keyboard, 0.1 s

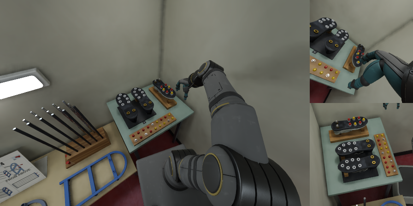R 146 387 418, 0 100 0, -34 0 94, 66, tips 13 -1 105, 20 75 106, 5 79 105. Base. Camera 1490, 0 75 66, 100 0 0

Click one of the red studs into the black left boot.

> a8 f21 w2 q1 x20 thumb 0 3 0 index 0 -4 0 middle 0 -4 0
